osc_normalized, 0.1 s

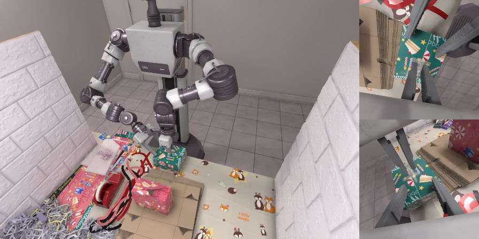R 442 147 75, 24 82 -53, 96 -28 0, 60. L 439 198 83, 1 -1 -100, -100 -5 -1, 11. Camera 953 473 789, -70 -29 -66, -34 94 -5

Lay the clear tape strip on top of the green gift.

[0.000, 0.000, 0.000, 0.000, 0.000, 0.000, -0.16, -0.001, -0.002, -0.039, 0.000, -0.006, -0.029, 1.00]
